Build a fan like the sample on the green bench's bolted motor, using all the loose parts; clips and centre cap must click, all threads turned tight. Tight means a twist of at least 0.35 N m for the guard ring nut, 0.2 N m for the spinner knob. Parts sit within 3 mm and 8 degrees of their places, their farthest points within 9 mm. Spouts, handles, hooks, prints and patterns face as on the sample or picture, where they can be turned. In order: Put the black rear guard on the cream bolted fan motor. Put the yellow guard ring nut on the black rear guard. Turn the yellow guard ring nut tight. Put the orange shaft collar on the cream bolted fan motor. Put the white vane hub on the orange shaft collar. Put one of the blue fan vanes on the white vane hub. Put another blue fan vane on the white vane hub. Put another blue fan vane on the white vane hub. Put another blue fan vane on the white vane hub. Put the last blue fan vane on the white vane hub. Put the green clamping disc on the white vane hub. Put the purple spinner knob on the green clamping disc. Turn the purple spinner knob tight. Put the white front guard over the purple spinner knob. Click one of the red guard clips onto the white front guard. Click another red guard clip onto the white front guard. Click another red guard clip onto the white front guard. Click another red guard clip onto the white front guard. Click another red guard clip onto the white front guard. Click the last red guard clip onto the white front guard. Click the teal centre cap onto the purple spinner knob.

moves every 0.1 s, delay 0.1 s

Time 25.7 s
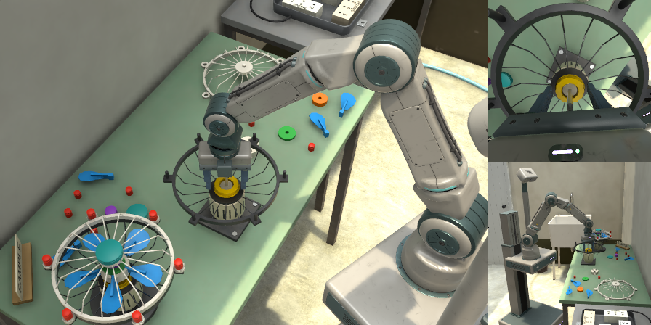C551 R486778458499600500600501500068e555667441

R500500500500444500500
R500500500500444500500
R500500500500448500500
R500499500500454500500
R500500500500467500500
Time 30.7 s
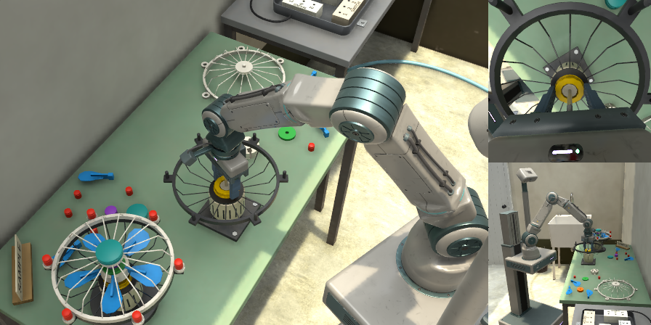C551 R486778458499600500451499587055e543669413

R501502500499557500500
R501502500499555500500
R501502500499549500500
R501502500499540500500e489512483
R500502500499524500500
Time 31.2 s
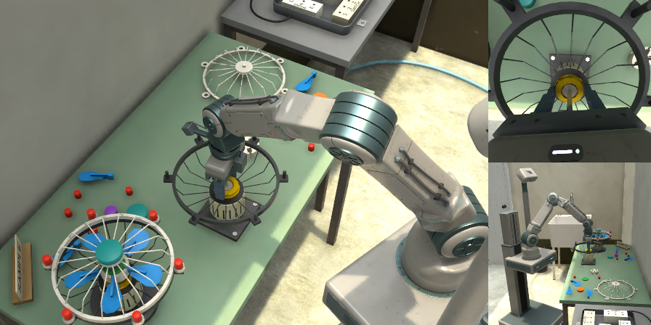C551 R486778458499600501546499589055e539672405

hold
hold
R500502500499500500500
hold
R500502500499500500513
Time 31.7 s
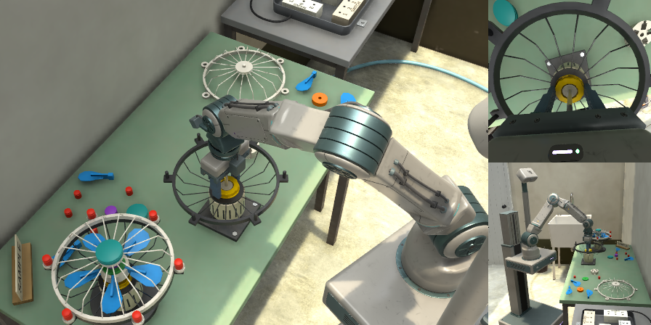C551 R486778458500600501564499577055e537675401

hold
hold
R501500500
R501499500500497500500
R501500500500484500500
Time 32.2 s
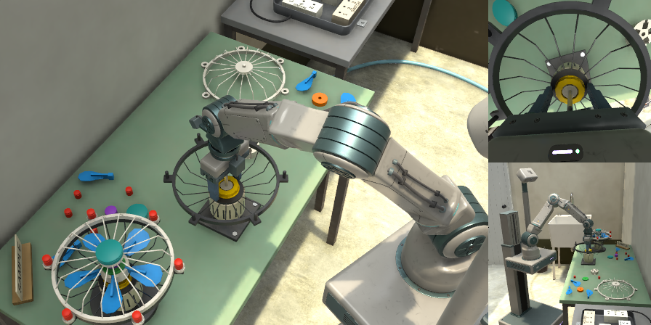C551 R486779458500600500564500577068e537675402

R500500500500470500500
R500500500500458500500
R500500500500450501500
R500500500500447501500
R501499500500447500500
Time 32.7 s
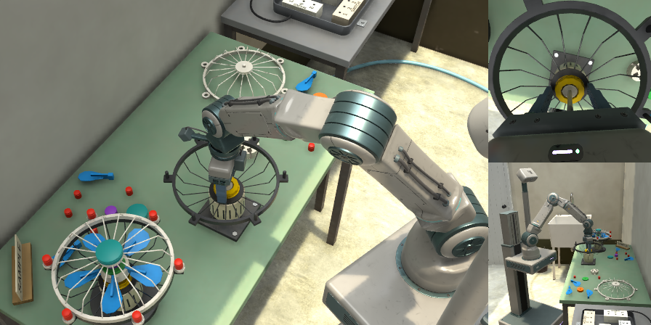C551 R486779458499600500512500599068e540672407

R500499500501447500500
R500500500501447500500
R500500500500447500500
R500500500500447500500
R500500500500447500500
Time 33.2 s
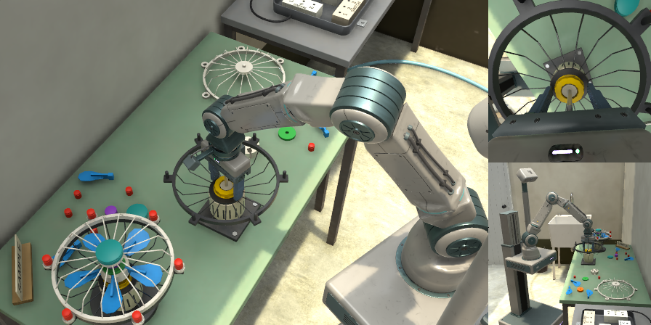C551 R486779458499600500425499566068e544669416

R500500500500447500500e505497511
R500499500500447500500
R500500500501447500500
R500500500501447500500
R501500500500447500500
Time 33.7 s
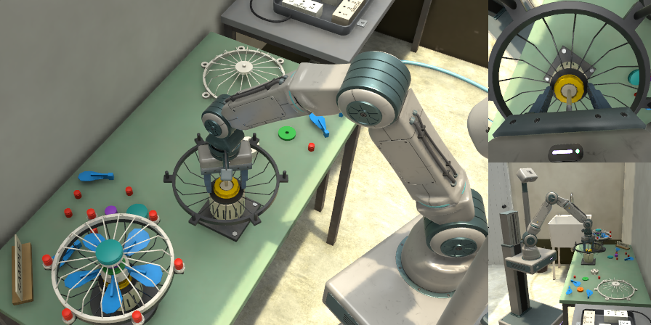C551 R486779458499600500403499475068e547667422

R500499500500447500500
R500499501500447500500
R500500500500447500500
R501500500500447500500
R501500500501447500500
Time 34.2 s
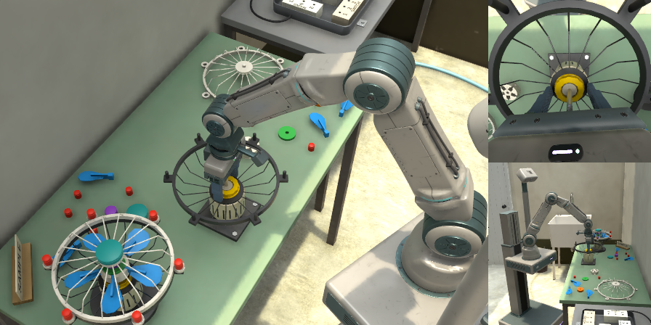C551 R486779458499600500466500406068e550666429

R500500500501447500500
R500500500500447500500
R500500500500447500500
R500500500500447500500
R500500500501447500500e503501509
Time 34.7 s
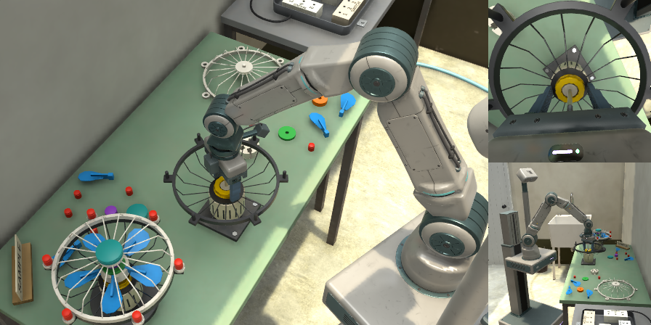C551 R486779458499600500558501418068e553666436

R500500500501447500500
R500500500500447500500
R500500500500447499500
R500500501500447500500
R500500500500446500500
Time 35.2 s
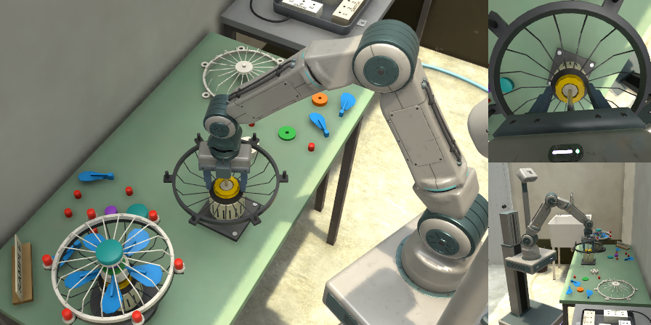C551 R486779458500600500600500502068e555667442

R501500500500447500500
R500500500500447500500
R500500500500448500500
R500500500500453500500
R500500500500462500500
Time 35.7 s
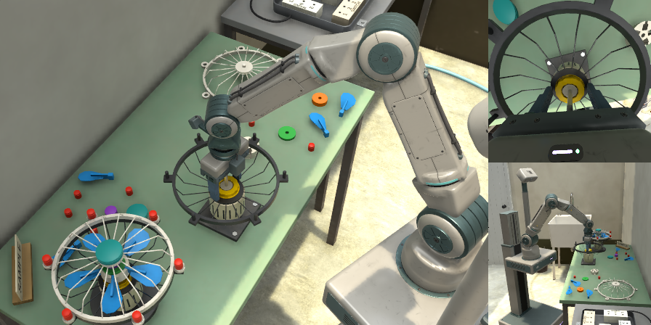C551 R486778458499600500555500583068e558669450

R501500500500478500500
R501500500500492500500
hold
R500500500500500500494
hold
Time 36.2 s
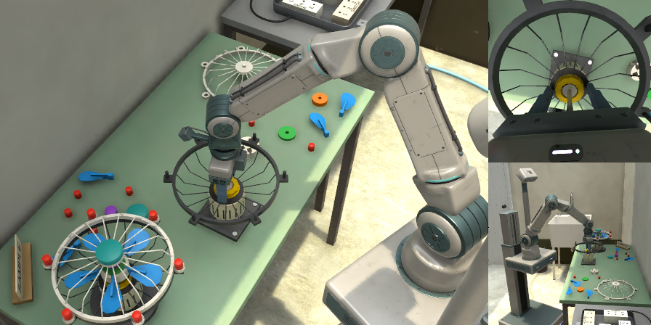C551 R486778458499600500522500598068e559670453

R500500500e501502505
R500500500500500500494e502502505
Re501501503
R500500500500501500494
hold
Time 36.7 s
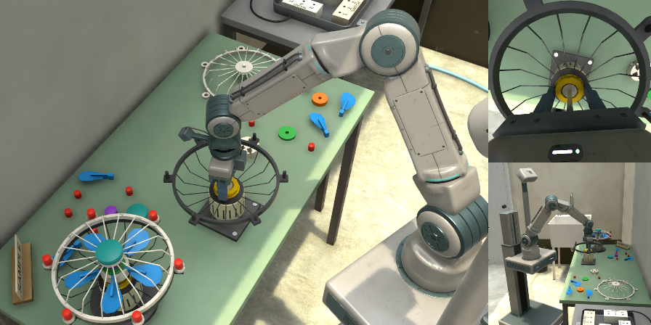C551 R486778458499600500522500598056e559671455

R500500500500500500494
hold
hold
R500501500500515500500
R500501500500531500500
R500501500500543500500
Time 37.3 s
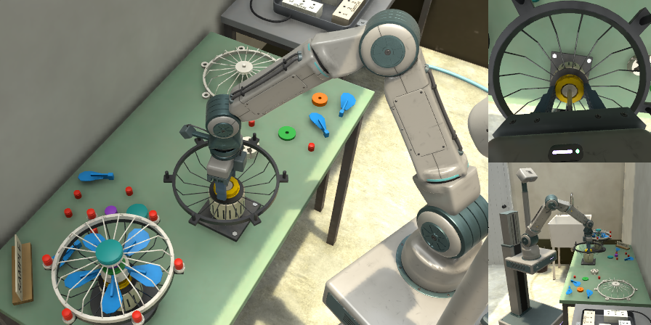C551 R486778458499600500529500596055e559670454

R500501500500550500500
R500501500500553500500
R500501500500553500500
R500501500500553500500
R500501500500553500500
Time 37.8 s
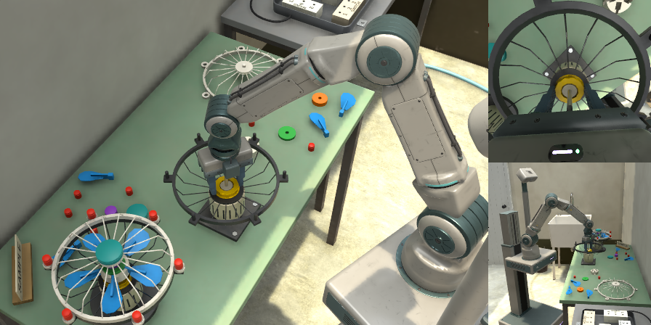C551 R486779458500600500593500538055e557668447

R500501500500553501500
R499501500500553501500
R499501500500553501500
R499501500500553501500
R499501500500553501500
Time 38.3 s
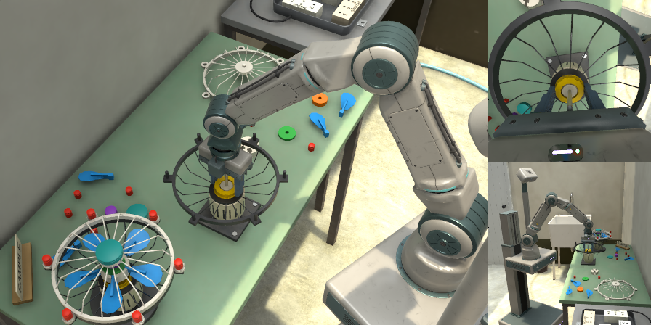C551 R486779458500600500584500445055e554667440

R499501500500553501500
R499501500500553501500
R499501500500554501500e494500485
R499501500500554501500
R499501500500553501500
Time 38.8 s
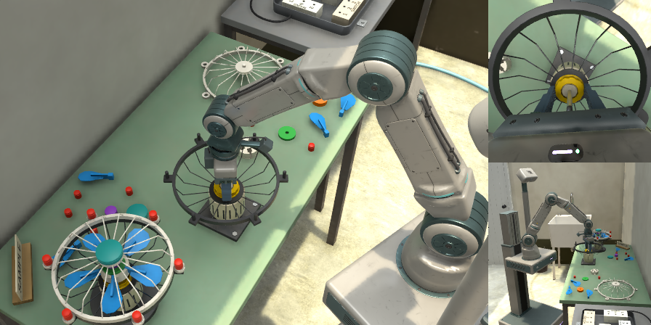C551 R486779458500600500492500400055e552666433

R499501500500553501500
R499502500500553500500
R499502500500553500500
R499502500500553501500
R499502500499553501500
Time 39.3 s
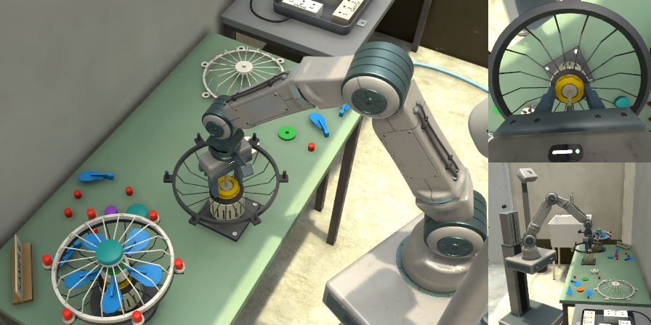C551 R486779458500600500414500450055e549667427

R499502500499553501500
R499502500499553501500e492503485
R499502500500554501500
R499502500500554501500
R500502501500553501500
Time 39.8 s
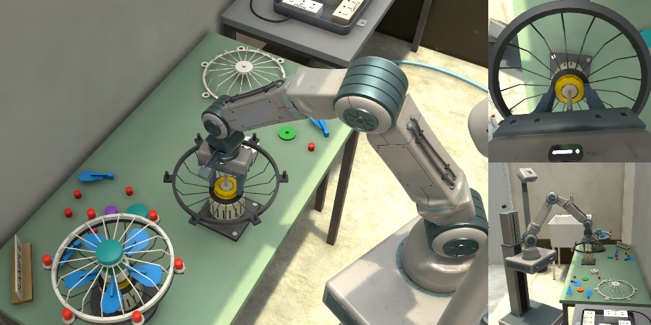C551 R486779458500600500410500543055e545668419

R500502501500553500500
R500502500500553500500
R500502500499553500500
R500502500499553500500
R500502500499553500500
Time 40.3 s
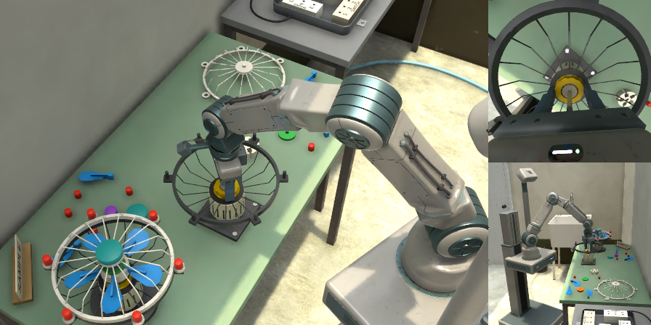C551 R486779458500600500475500597055e542670412

R500502500499552500500
R500502500499547500500
R500502500499539501500e490510484
R500502500499523501500
hold
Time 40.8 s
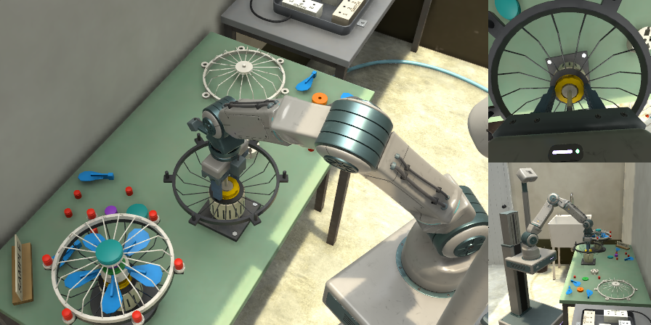C551 R486779458500600501562499579055e538674403

hold
hold
R500502500499500501513
hold
hold
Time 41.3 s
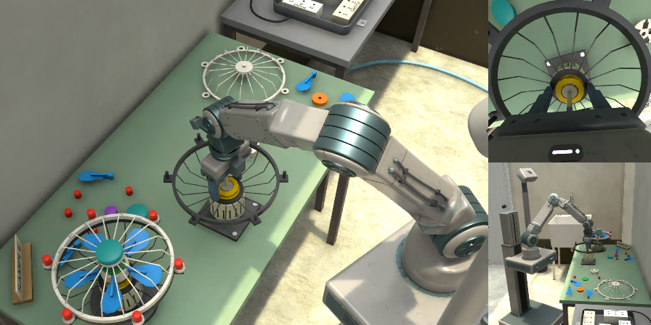C551 R486780458499600501564500577068e537675402

hold
R500500500500491500500
R500500500500476500500
R500500500500462500500
R500499500501452500500
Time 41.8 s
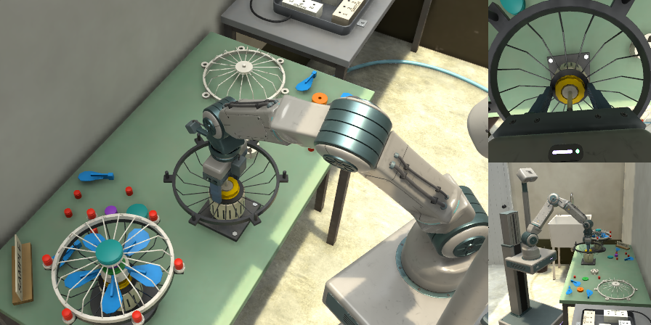C551 R486780458499600500545500589068e538674404

R500499500501446500500
R500500500500445500500
R501500501500445500500
R500499500500445500500
R500499500500445500500
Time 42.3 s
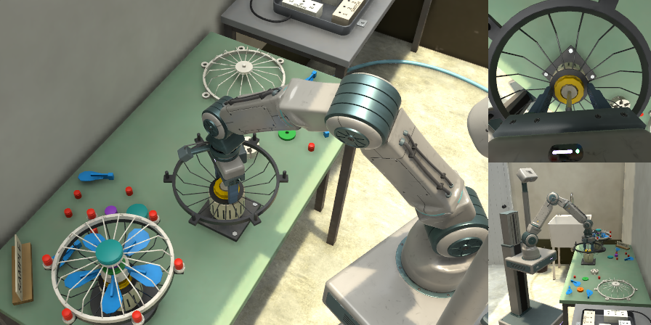C551 R486780458500600500452500588068e542670413

R500500500500445500500
R500500500500445501500
R501500500500444501500
R500499500501444500500
R500499500501445500500
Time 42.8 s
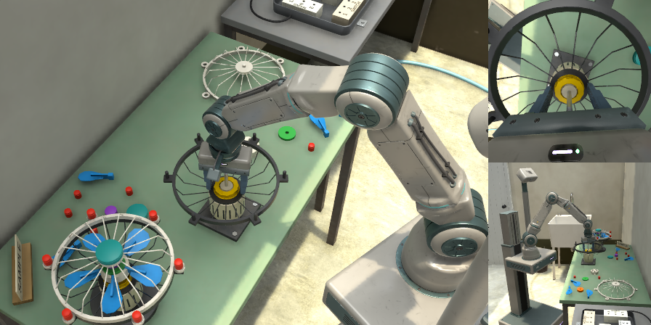C551 R486780458499600500400499505068e546667421

R500500500500445500500
R501500500500445500500
R500500500500445500500e504499509
R500500500501445500500
R500500500501445500500
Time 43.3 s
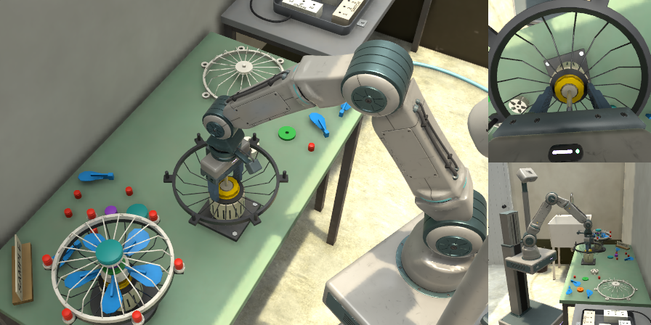C551 R486780458499600500442499419068e549667428

R500499500500445500500
R500499500500445500500
R500500500500445500500
R500500500501448500500
R500500501501455500500
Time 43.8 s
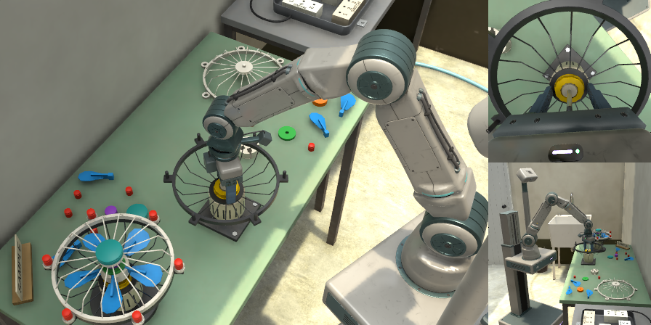C551 R486779458499600500537500407068e552666434

R500500500500468500494
R500500500500485500500
R500500500500496500494
hold
R500500501500501500494
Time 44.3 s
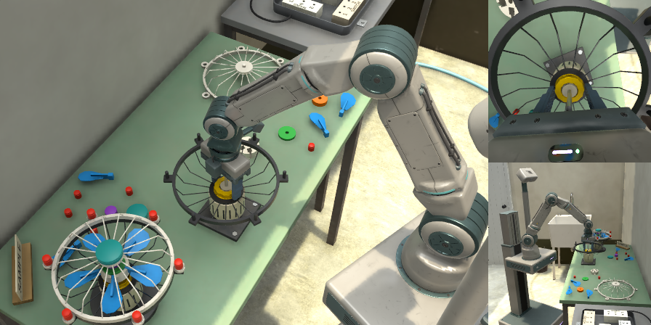C551 R486779458499600500569501428057e553667437

hold
hold
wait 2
R500500500500516500500
R500501500500532500500
R500501500500545500500
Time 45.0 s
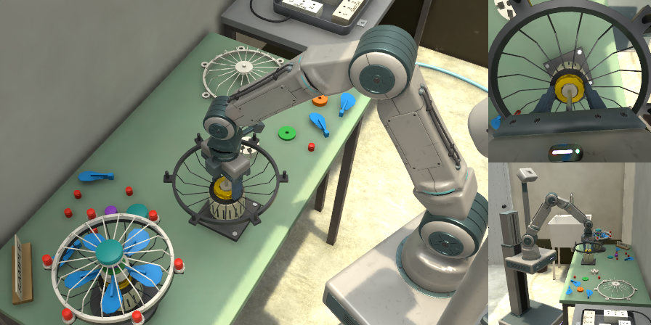C551 R486779458499600500563500422057e553667437

R500501500500552500500
R500500500500555500500
R500500500500555500500
R500500500500555500500
R500500500499556500500
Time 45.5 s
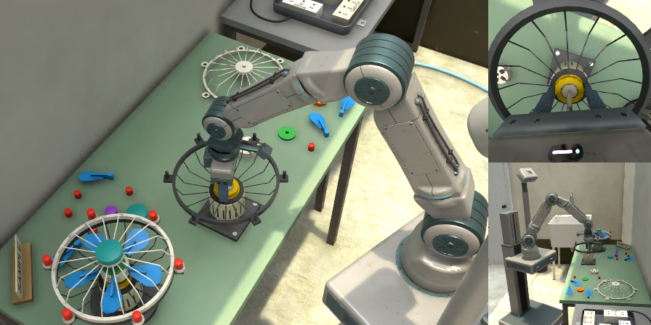C551 R486780458500600500477500403057e550667431

R499500500500557501500e494501485
R496500503501557501500
R498500502500556501500
R495500506501558502500
R495500511502559501500
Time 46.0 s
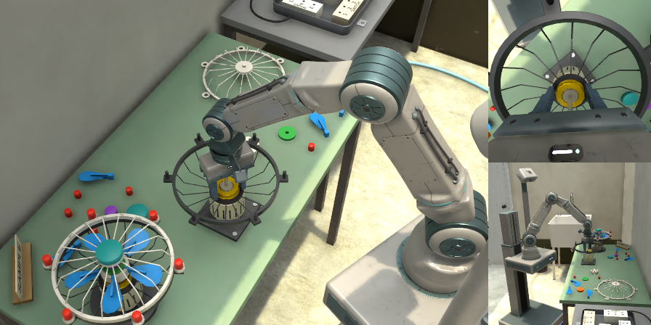C551 R487780456501600499410501456059e547667424

R496501517503560501500
R500501522503561501494e491505485
R503501527504560500500
R507501531504546499494
R513501533505525499494
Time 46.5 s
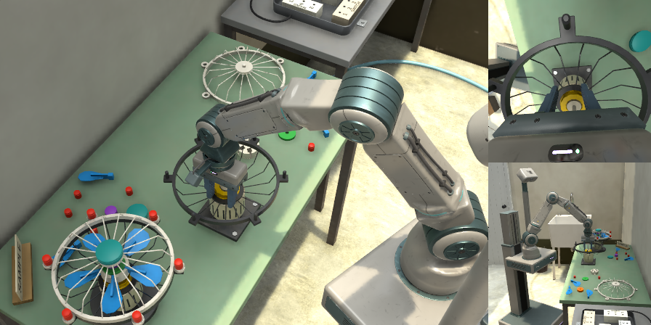C551 R483780450499600496419502558044e544668415

R517501533505510500494
hold
R521502522503503499494
hold
R508499506499500501500 B500500500
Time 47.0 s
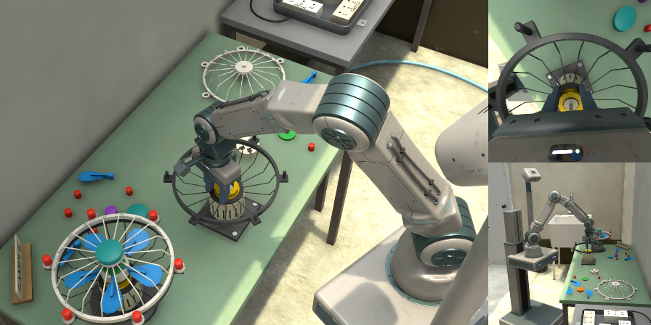C551 R481779453497600498432500574037e547667417

hold
hold
R508500506501500498504
hold
R508500506
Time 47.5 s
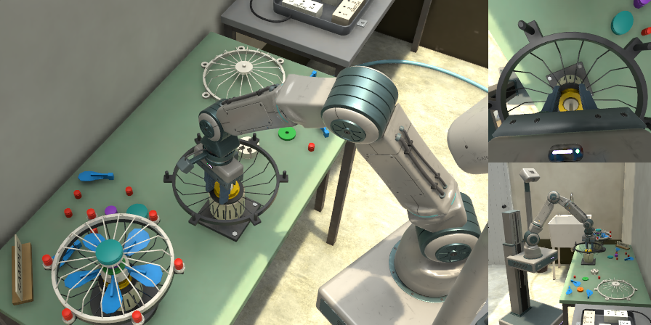C551 R481779453493600494432499573037e546667417

R508500506503501497500
hold
hold
hold
hold
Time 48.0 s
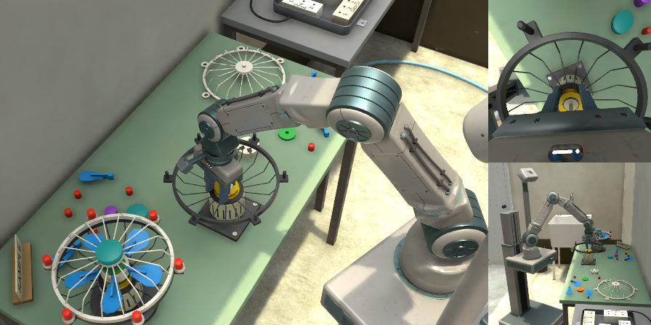C551 R481779453494600495432499573036e544668416

hold
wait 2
R509500506
hold
hold
R508500506501500498500
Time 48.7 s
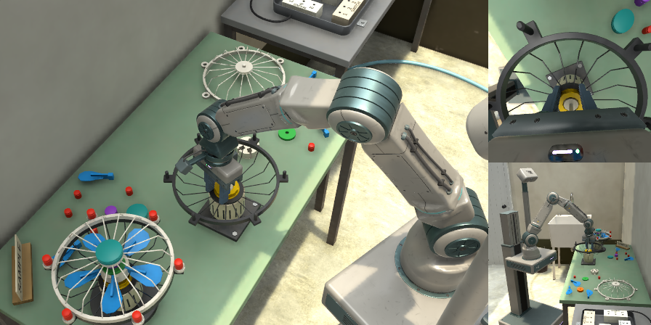C551 R480779453495600496432499573036e543669415

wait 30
R508500506501501499534
hold
hold
hold
hold
R510500503501500498500
hold
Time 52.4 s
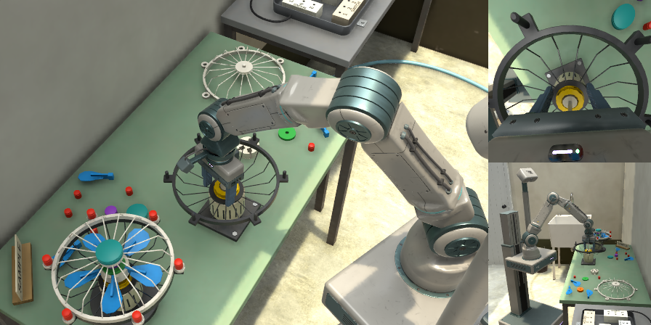C551 R482780454496600496432500574066e543669415

R499501498
hold
R500500499
hold
R500500500
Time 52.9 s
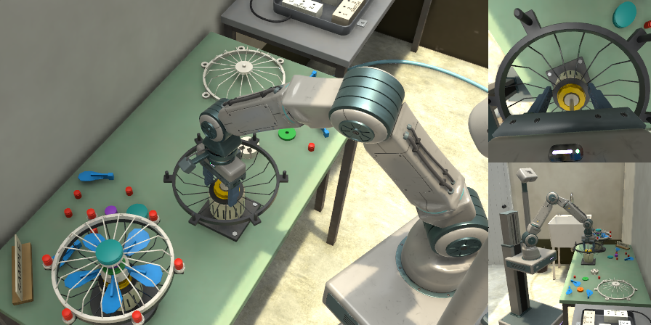C551 R483779454496600497432499574070e543669415

R503500503500500499500
R506499507501500498500
R508499510502500498500
R509499509502500498500
R507500506502500498500
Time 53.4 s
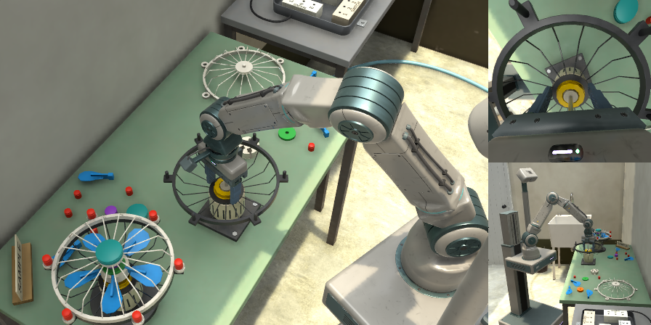C551 R484779456498600499432500573070e543669415

hold
hold
R500500500500500500494
hold
R500500500500500500494
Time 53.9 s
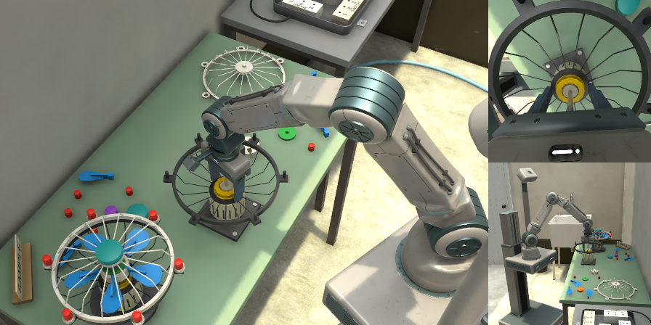C551 R486779458500600500432500573064e544669415

hold
R500499501500500500494
hold
R501499500500500500494
hold
